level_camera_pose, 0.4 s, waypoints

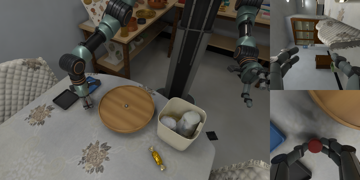R -240 581 437, 0 100 -1, 37 0 -93, 25, tips 0 -23 145, 12 20 146, -12 20 147. L 411 392 317, -28 4 -96, 1 100 4, 75, tips 0 47 145, 12 -46 147, -12 -46 147. Base. Camera 611, -1 75 66, 100 1 0
R440645359500600499537500407025t500500500i500500500m500500500 L603598329472504404501600504075t500500500i500500500m500500500 B500500500

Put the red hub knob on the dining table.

R440645359500600500537500407023t500499501 L603598329472504404501600504076
